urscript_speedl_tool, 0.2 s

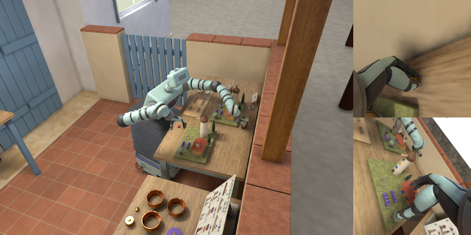R -37 1029 1247, 0 100 0, 98 0 18, 69, tips 13 -2 105, 20 80 105, 5 80 105. L 460 1218 1450, 0 100 0, -98 0 -22, 7, tips 13 -28 105, 20 -48 106, 5 -48 106. Base. Camera 1231, -3 60 80, 100 4 0

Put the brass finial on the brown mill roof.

speedl(in_tool([0.000, 0.000, 0.000, 0.00, 0.00, 0.00]), a=5) # right
rq_move(38) # right
set_thumb([0.000, 0.000, 0.000]) # right
set_index([0.000, 0.000, 0.000]) # right
set_middle([0.000, 0.000, 0.000]) # right
speedl(in_tool([0.000, 0.000, 0.000, 0.00, 0.00, 0.00]), a=5) # left
rq_move(255) # left
set_thumb([0.005, -0.048, -0.016]) # left
set_index([-0.003, 0.021, -0.006]) # left
set_middle([-0.005, 0.019, -0.010]) # left
set_base([0.000, 0.000, 0.00])
